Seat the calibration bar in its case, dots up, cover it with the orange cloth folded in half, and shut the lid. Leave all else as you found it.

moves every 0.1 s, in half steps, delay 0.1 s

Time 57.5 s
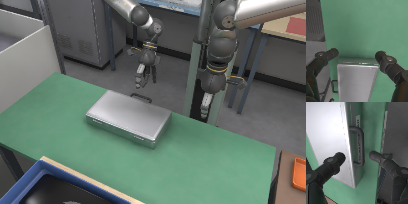C542 R486671473481587454534549580041t500470645i523603629m500529647r477603629e428579529 L543647413500600500458500409059t500539645i523397629m500462647r477397629e611546411

R433446513522500492500t500487500m500512500
R427444515524500492500m500509500
R427444515524502492500
R429444515523502490500e486440535
R441452512519500491500e492450527
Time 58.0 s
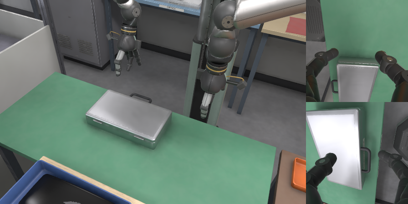C542 R467657477488595472538530588068t500457645i523603629m500542647r477603629e422565541 L543647413500600500458500409059t500539645i523397629m500462647r477397629e611546411

R460466507514500495500e493466515
R478480504510500497500e498486502
hold
hold
hold
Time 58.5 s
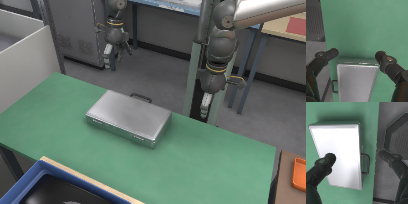C542 R459651478492598481539520590069t500456645i523603629m500543647r477603629e421557546 L543647413500600500458500409059t500539645i523397629m500462647r477397629e611546411

R502498502
hold
hold
hold
hold
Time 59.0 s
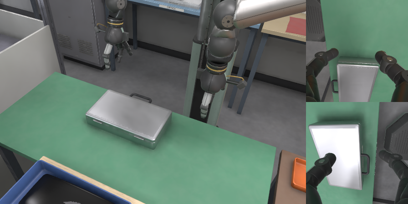C542 R459651478492598481539520590069t500456645i523603629m500543647r477603629e421557546 L543647413500600500458500409059t500539645i523397629m500462647r477397629e611546411

hold
hold
hold
hold
hold
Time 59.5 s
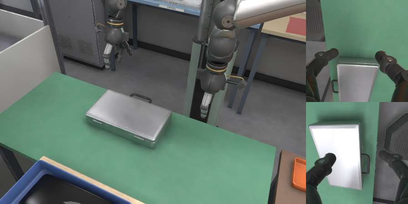C542 R459651478492598481539520590069t500456645i523603629m500543647r477603629e421557546 L543647413500600500458500409059t500539645i523397629m500462647r477397629e611546411

done
